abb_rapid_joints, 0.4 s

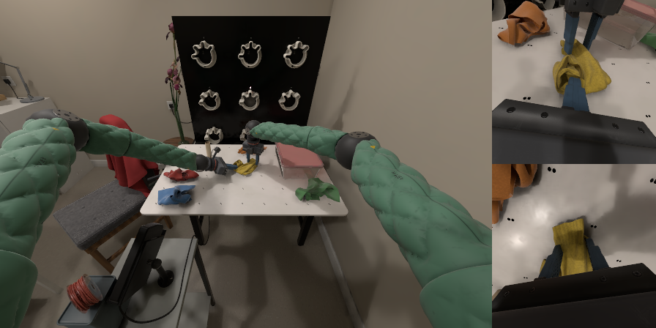R joints 84 11 -101 54 -88 77 68, 997 -5 27, 0 0 -100, -42 -91 0, 44. L joints 95 32 -134 82 -129 -22 41, 944 94 22, 41 -81 -42, -89 -45 0, 0. Torso joints 644. Base. Head 2 36. Camera 155 5 638, 80 3 -60, 4 -100 0
T_ROB_R: MoveAbsJ [84.4,11.4,-100.5,54.5,-88.2,76.9,68.4], vmax, fine, tool0;
T_ROB_R: g_MoveTo 43.6;
T_ROB_L: MoveAbsJ [95.5,31.9,-134.0,82.5,-129.4,-21.7,41.3], vmax, fine, tool0;
T_ROB_L: g_MoveTo 0.0;
Set_torso [644.1];
Set_base [0.0,0.0,0.0];
Set_head [2.0,36.1];

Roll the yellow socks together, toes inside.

T_ROB_R: MoveAbsJ [83.9,11.3,-100.7,54.2,-88.4,76.4,68.3], vmax, fine, tool0;
T_ROB_L: g_MoveTo 1.2;
Set_head [1.9,36.0];
